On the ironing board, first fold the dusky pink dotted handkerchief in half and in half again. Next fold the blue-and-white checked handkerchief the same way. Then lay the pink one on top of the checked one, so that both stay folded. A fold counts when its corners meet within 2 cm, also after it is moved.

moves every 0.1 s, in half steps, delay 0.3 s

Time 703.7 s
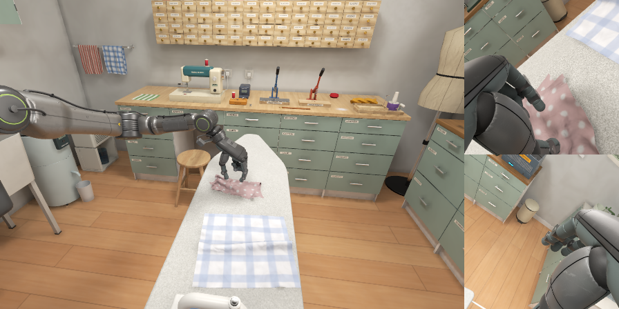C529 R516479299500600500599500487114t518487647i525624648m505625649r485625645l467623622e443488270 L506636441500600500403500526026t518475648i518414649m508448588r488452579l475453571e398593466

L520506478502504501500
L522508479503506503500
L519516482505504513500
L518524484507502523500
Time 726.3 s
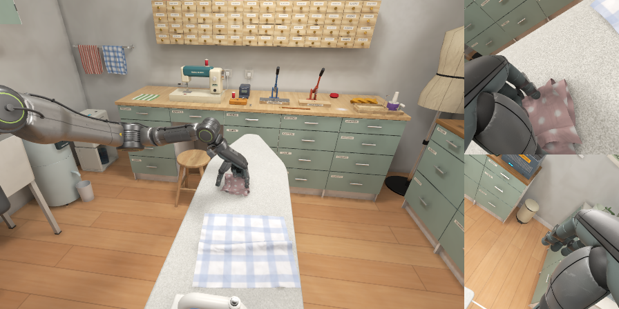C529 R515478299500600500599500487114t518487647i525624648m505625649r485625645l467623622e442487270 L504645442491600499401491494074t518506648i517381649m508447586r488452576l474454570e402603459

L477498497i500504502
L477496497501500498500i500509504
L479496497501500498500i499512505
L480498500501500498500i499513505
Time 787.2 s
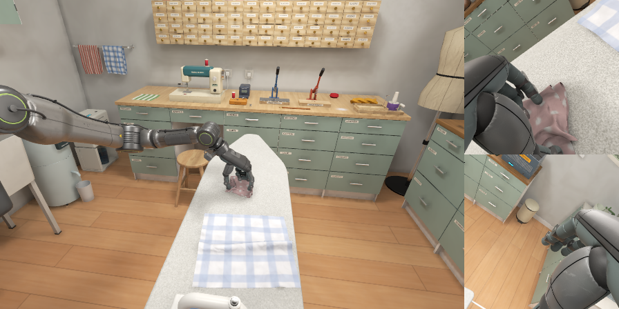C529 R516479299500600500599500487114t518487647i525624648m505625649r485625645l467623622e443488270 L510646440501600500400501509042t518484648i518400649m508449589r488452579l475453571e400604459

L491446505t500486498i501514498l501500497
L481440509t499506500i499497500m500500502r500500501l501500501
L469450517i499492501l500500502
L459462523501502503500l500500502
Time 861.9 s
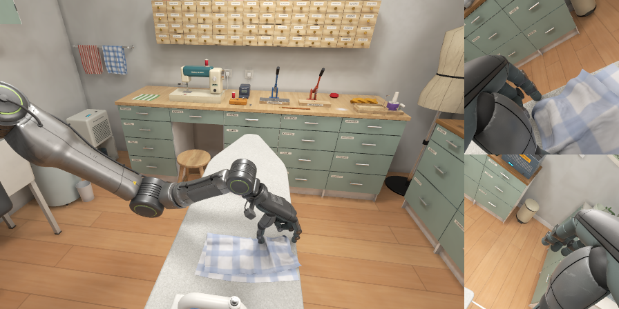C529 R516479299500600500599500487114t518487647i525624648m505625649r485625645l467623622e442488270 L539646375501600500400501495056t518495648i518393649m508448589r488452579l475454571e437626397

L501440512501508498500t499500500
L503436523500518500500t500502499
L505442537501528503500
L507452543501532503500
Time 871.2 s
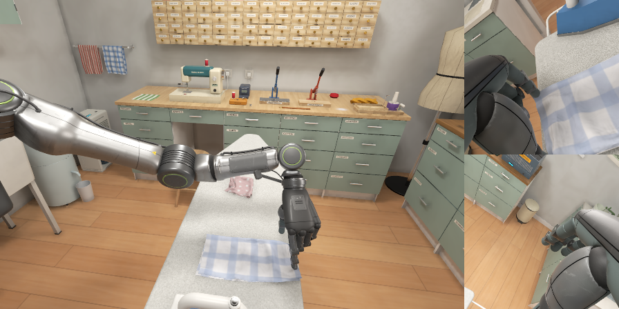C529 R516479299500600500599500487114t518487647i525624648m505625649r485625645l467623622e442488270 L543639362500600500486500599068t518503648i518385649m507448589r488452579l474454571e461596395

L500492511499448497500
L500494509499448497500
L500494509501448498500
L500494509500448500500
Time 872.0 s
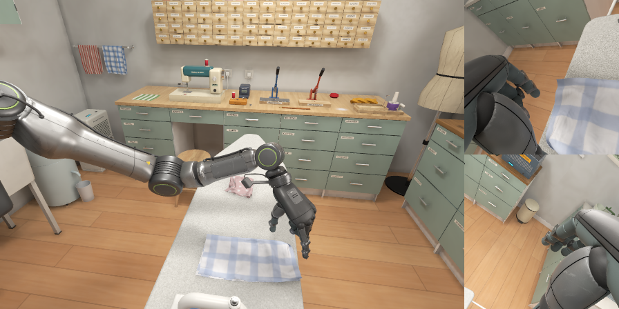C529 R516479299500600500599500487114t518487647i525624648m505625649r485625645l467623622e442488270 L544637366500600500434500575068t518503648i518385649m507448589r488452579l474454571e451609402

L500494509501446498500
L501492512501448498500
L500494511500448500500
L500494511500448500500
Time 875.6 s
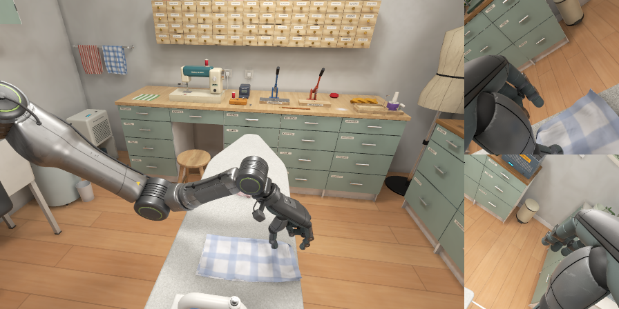C529 R516479299500600500599500487114t518487647i525624648m505625649r485625645l467623622e442488270 L544639363500600500400500503038t518483648i518406649m507448588r488452579l474454571e444621388

L493514475500502500500t500501500i500498500r500500501l500500501
L494520480
L496524485
L495528491
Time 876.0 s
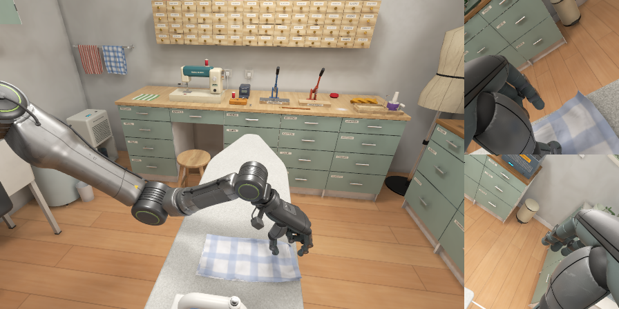C529 R516479299500600500599500487114t518487647i525624648m505625649r485625645l467623622e442488270 L543641359500600500400500504032t518479648i518411649m507448588r488453578l475454571e443622385

hold
L496512498
hold
hold
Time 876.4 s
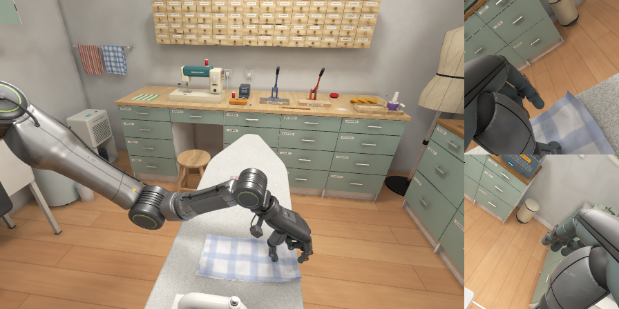C529 R516479299500600500599500487114t518487647i525624648m505625649r485625645l467623622e442488270 L543645356500600500400500504033t518480648i518409649m507448588r488452579l475454571e442624383

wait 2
L496500498t500497500i500503500
L494502499t500495500i500504500
L490502498i500504500
L489502500i500499500
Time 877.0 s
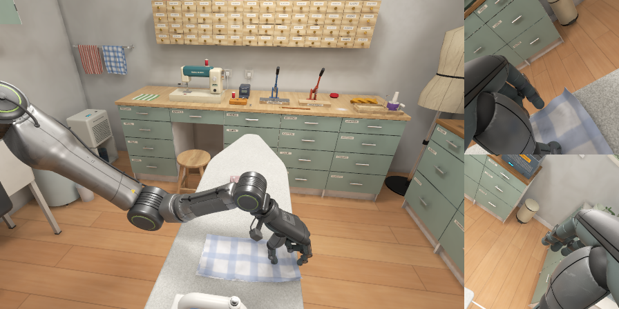C529 R516479299500600500599500487114t518487647i525624648m505625649r485625645l467623622e442488270 L542646356500600500400500504033t518479647i518409649m507448588r488452579l475454571e441624382

L489502500t500496500
L489502500
L489502500t500497501i500501500
L487504499t500497500i500501500
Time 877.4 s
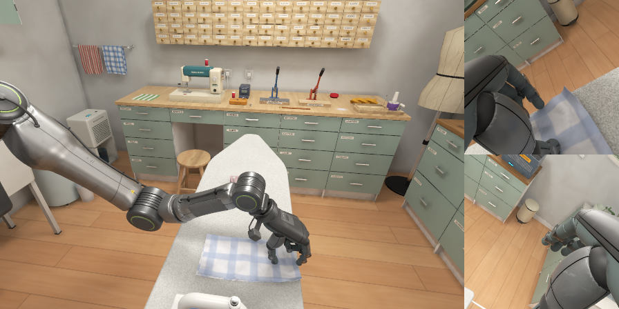C529 R516479299500600500599500487114t518487647i525624648m505625649r485625645l467623622e442488270 L542646356500600500400500504029t518475648i518409649m507448588r488452579l475454571e441625383

L487504499t500497500i500501500
L487504499t500497500
L489504500
L489504500t500498500
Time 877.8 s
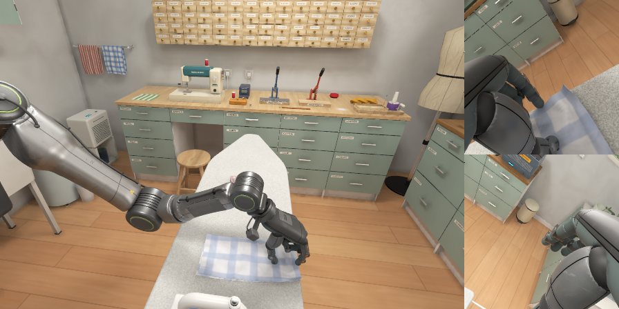C529 R516479299500600500599500487114t518487647i525624648m505625649r485625645l467623622e442488270 L540646356500600500400500504026t518471648i518407649m507448588r488452579l475454571e440626383

L489504500t500498500
L487504499
L487504499t500498501i500501500
L487504499
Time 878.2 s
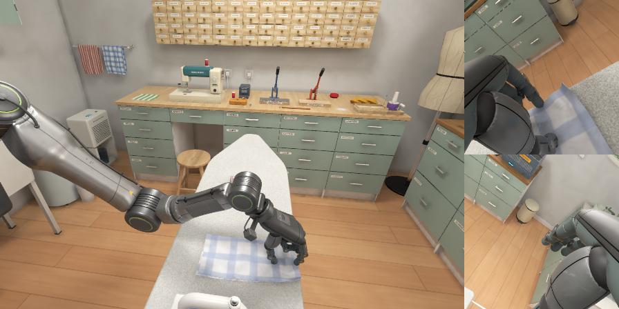C529 R516479299500600500599500487114t518487647i525624648m505625649r485625645l467623622e442488270 L539646356500600500400500505023t518468648i518407649m507448588r488452579l475454571e439626383

L489504500t500499501
L489504500t500498500
L489504500
L489504500t500498500
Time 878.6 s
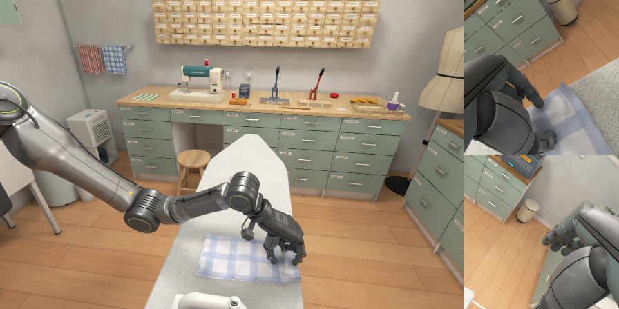C529 R516479299500600500599500487114t518487647i525624648m505625649r485625645l467623622e442488270 L538646356500600500400500505018t517463648i518407649m507448588r488452579l475454571e438627383

L489504500
Li500501500
Lt500499501
hold
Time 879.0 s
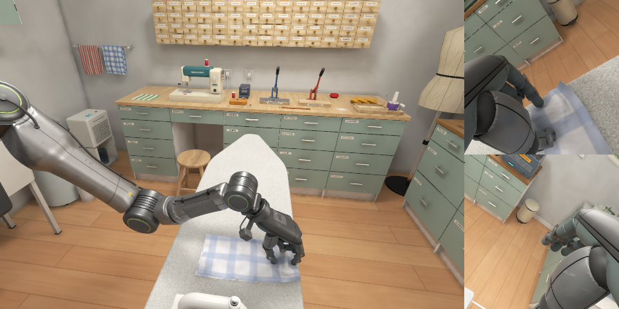C529 R516479299500600500599500487114t518487647i525624648m505625649r485625645l467623622e442488270 L537646356500600500400500505015t518460647i518406649m507448588r488452579l475454571e437628383

L496498500t500499501i500501500
L498492499t500498500
L496482500t500497500
L496470500t500497500
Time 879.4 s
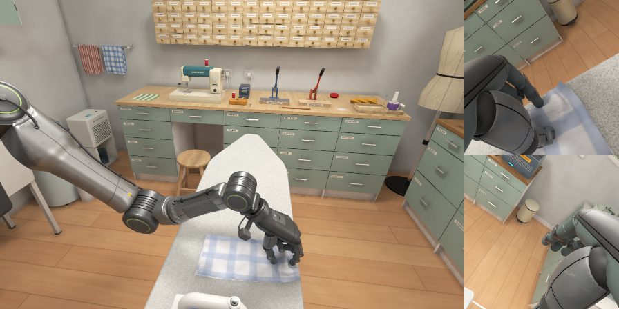C529 R516479299500600500599500487114t518487647i525624648m505625649r485625645l467623622e442487270 L536646356500600500400500505012t518457648i518406649m507448588r488452579l475454571e437628383

L492460499t500497500
L492460499t500497500
L492470499t500497500
Lt500497500
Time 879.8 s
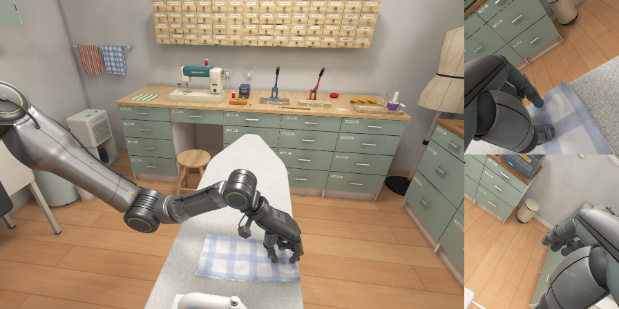C529 R516479299500600500599500487114t518487647i525624648m505625649r485625645l467623622e442487270 L536644356500600500400500504009t518454648i518406649m507448588r488452579l475454571e438628383

Lt500501500i500502500
Lt501496498i501507499m500500499r500500498l500500499
Lt500500499i500501500m500500501r499500500l501500500
Lt500499500i500503500m500500501r500500501l501500500
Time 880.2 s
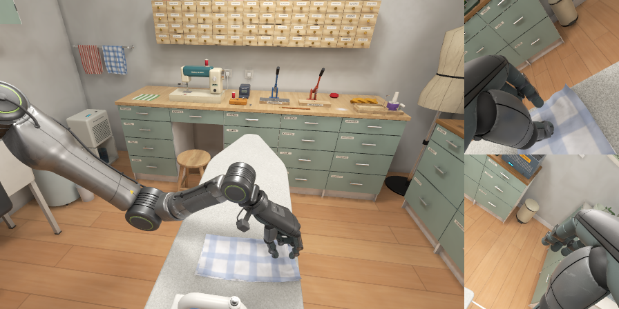C529 R516479299500600500599500487114t518487647i525624648m505625649r485625645l467623622e442487270 L535640356500600500400500504006t518451648i518406649m507448588r488452579l475454571e439626384

Li500504500r500500501
Li500505500
Li500505500
Li500504500
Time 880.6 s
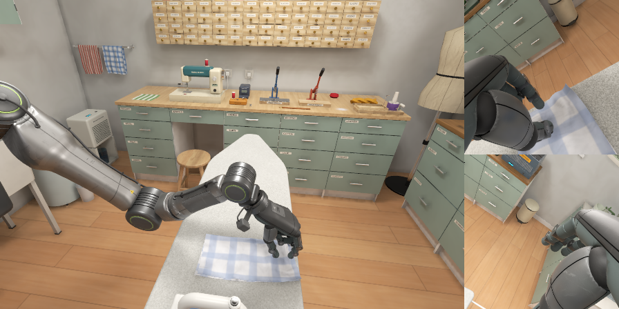C529 R516479299500600500599500487114t518487647i525624648m505625649r485625645l467623622e442488270 L535640356500600500400500504003t518450647i518410649m507448589r488452579l475454571e439626384

Li500505500
Li500504500
Li500505500
Li500505500
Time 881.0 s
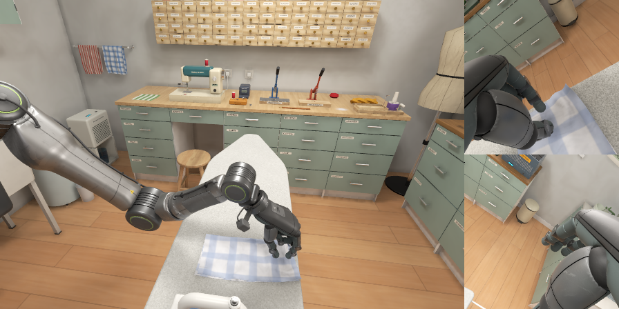C529 R516479299500600500599500487114t518487647i525624648m505625649r485625645l467623622e442488270 L535640356500600500400500504000t518450648i518416649m507448589r488452579l475454571e439626384

Li500505500
Lt500502500i500505500
Li500505500
Li500505500
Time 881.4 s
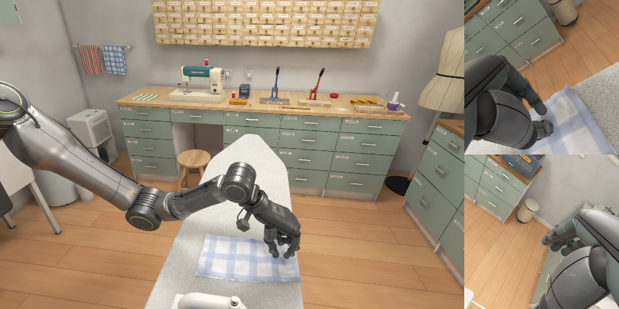C529 R516479299500600500599500487114t518487647i525624648m505625649r485625645l467623622e442488270 L535640356500600500400500504000t518450648i519422649m507448589r488452579l475454571e439626384

Lt500502500i500505500
Li500505500
Lt500502501i501506500
Li501506500
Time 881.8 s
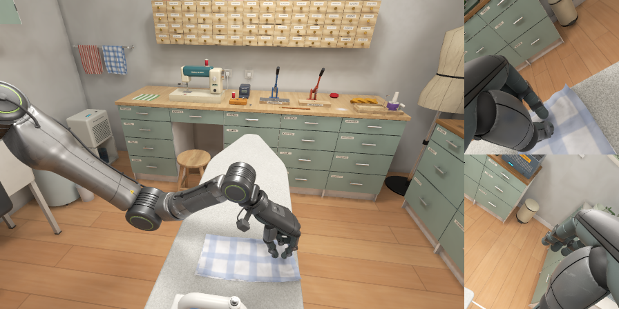C529 R516479299500600500599500487114t518487647i525624648m505625649r485625645l467623622e442488270 L535640356500600500400500504000t518452648i519428650m507448589r488452579l475454571e439626384

Lt500505500i500498500
L501498498t500508500i499493500
L503498499t500510500i498489500
L504498500t500511500i499489500
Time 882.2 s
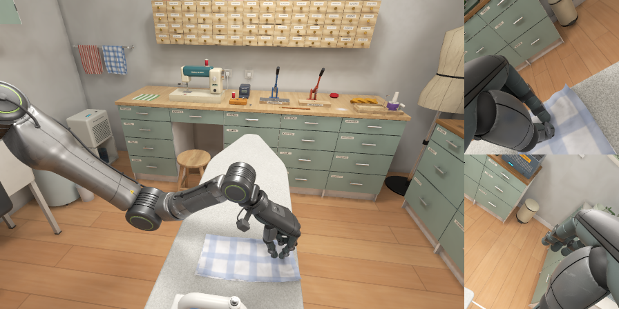C529 R516479299500600500599500487114t518487647i525624648m505625649r485625645l467623622e442488270 L535640356500600500400500504000t518454648i520435650m507448589r488452579l475454571e439626384

L504500500t500511500i499489500
L504500500t500511500i500489500
L504500500t500510500i500490500
L504500500
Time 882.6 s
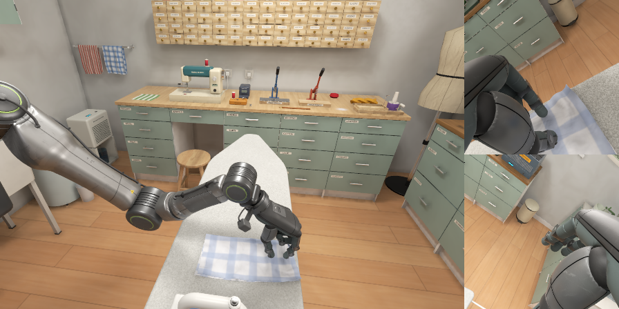C529 R516479299500600500599500487114t518487647i525624648m505625649r485625645l467623622e442488270 L536640357500600500400500504013t518466648i518423650m507448589r488452579l475454571e439626384

Li499497500
L503500499t500501500
L504500500
L504500500
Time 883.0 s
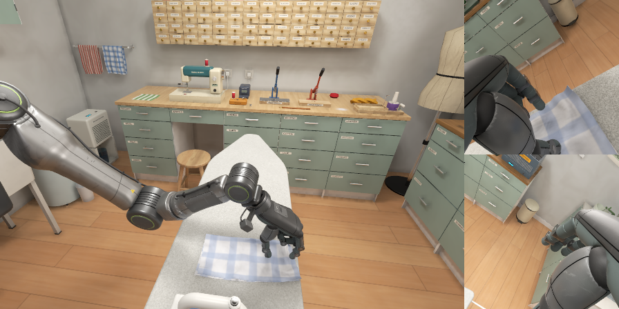C529 R516479299500600500599500487114t518487647i525624648m505625649r485625645l467623622e442488270 L537641357500600500400500504030t518477648i518411650m507448589r488452579l475454571e440626384

L504500500
L504500500
L504500500
L504500500
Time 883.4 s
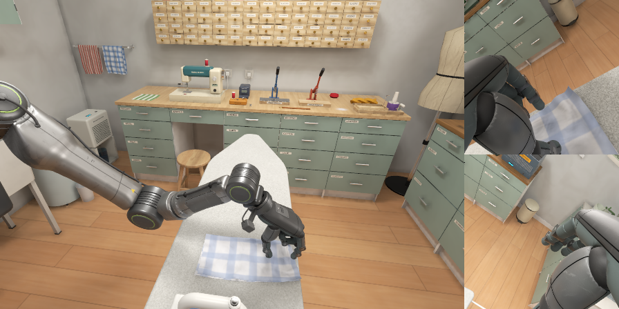C529 R516479299500600500599500487114t518487647i525624648m505625649r485625645l467623622e442488270 L538641357500600500400500504031t518478648i518411650m507448589r488452579l475454571e440625384

L504500500
L503500499
L503500499
L503502499
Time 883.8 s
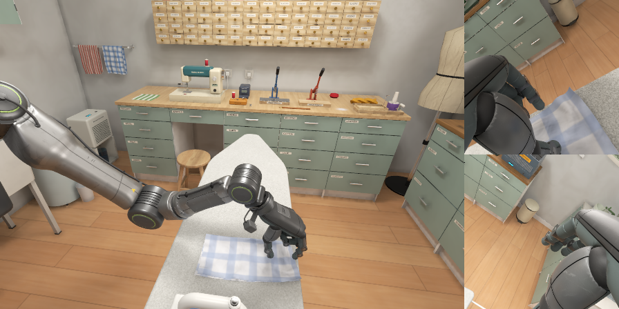C529 R516479299500600500599500487114t518487647i525624648m505625649r485625645l467623622e442488270 L539641357500600500400500504031t518478648i518411650m507448589r488452579l475454571e441625384

L503502499
L504504500500498500500
L504506500
L502508501
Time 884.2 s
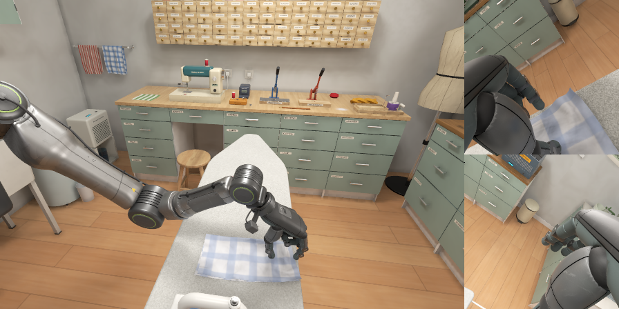C529 R516479299500600500599500487114t518487647i525624648m505625649r485625645l467623622e442488270 L540642357500600500400500504031t518478648i518411650m507448589r488452579l475454571e441624384

L500510500
L498512499
L498512499
L498512499
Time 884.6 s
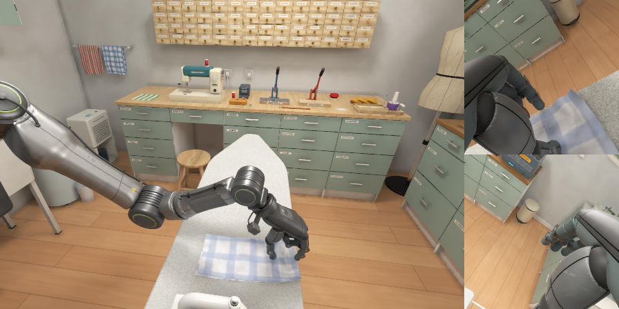C529 R516479299500600500599500487114t518487647i525624648m505625649r485625645l467623622e442488270 L541643358500600500400500504031t518478648i518411650m507448589r488452579l475454571e441624384

L496510498
L497506497
hold
hold
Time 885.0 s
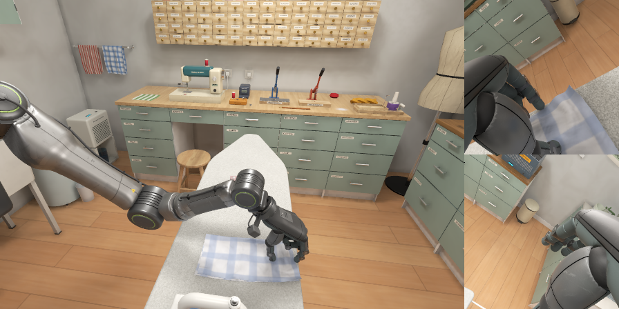C529 R516479299500600500599500487114t518487647i525624648m505625649r485625645l467623622e442488270 L541646358499600500400499504031t518478648i518411650m507448589r488452579l475454571e441625384

hold
L496502498501500498500t500498500i500502500
L492504499t500495500i500506500
L489504500t500494500i500506500
L489504500t501494500i500507500
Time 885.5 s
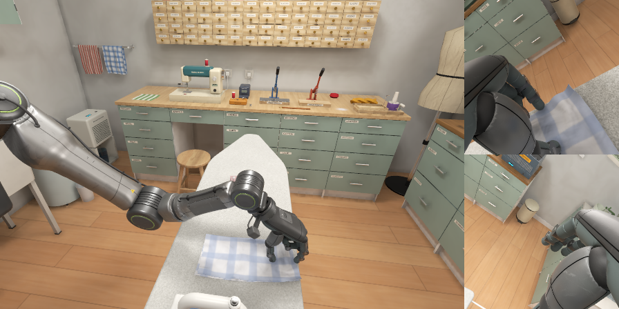C529 R516479299500600500599500487114t518487647i525624648m505625649r485625645l467623622e442488270 L541646358500600500400500504031t517478648i518411650m507448589r488452579l475454571e440625384

L489504500t501494500i500507500
L489504500t501494500i500507500
L489506500t501494500i500507500
L489506500t501494499i501508499
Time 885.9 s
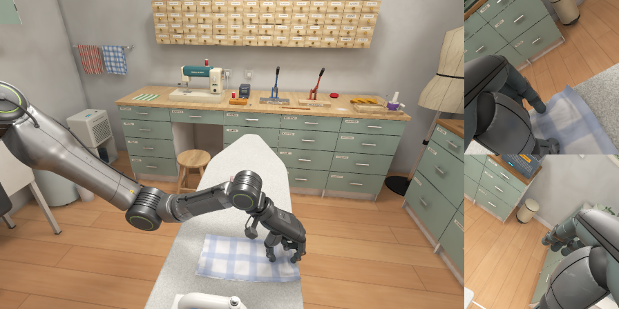C529 R516479299500600500599500487114t518487647i525624648m505625649r485625645l467623622e442488270 L540646358500600500400500504023t517474648i518418650m507448589r488452579l475454571e439626384

L489506500t501493499i501508499
L489506500i501507500
L489504500
L489504500t500495500i500505500
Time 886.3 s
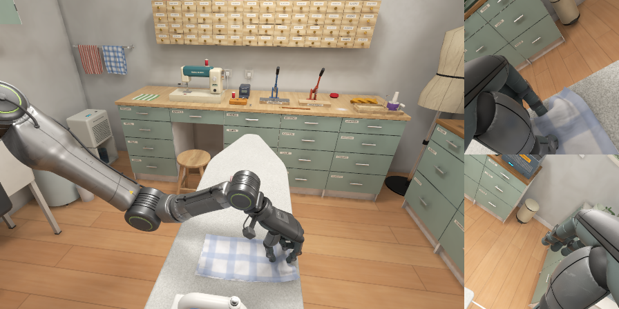C529 R516479299500600500599500487114t518487647i525624648m505625649r485625645l467623622e442487270 L539646358500600500400500504014t517469648i519427649m507448589r488452579l475454571e439627384

L487506499i500507499
L487506501t500496500i501509499
L487506501t500495500i501508499
L487506501i501508498
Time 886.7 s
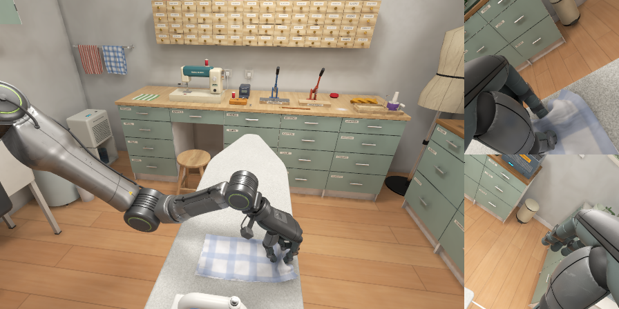C529 R516479299500600500599500487114t518487647i525624648m505625649r485625645l467623622e442487270 L538646357501600500400501504006t518463648i519431650m507448589r488452579l475454571e438627384

L487506501t500496500i501507498
L488504501t500496500
Lt500496500
Lt500496500i500501500
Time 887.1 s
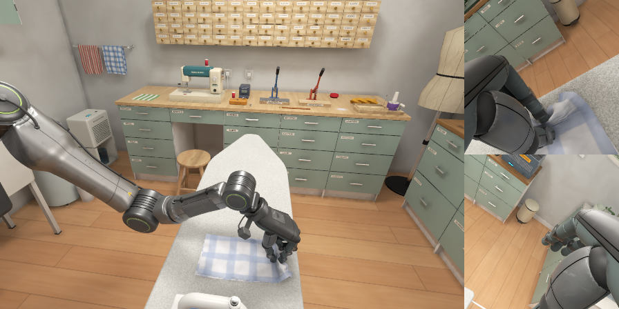C529 R516479299500600500599500487114t518487647i525624648m505625649r485625645l467623622e442488270 L536646358501600500400501504000t518458648i520439649m507448589r488452579l475454571e437628384

Lt500495500
Lt500495500
L496500500t500496500
L496494500t501494498i502509497m500500499r500500499l500500499
L495484502t501489496i502514495m500500496r500500496l500500497
